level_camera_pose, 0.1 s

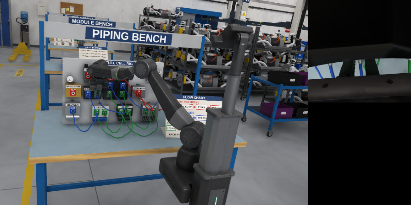R -326 525 1723, -11 95 30, 94 0 34, 15. Base. Camera 753, 3 30 95, 99 -11 0
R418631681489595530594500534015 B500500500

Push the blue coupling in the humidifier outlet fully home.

R418631681489595530594500534030
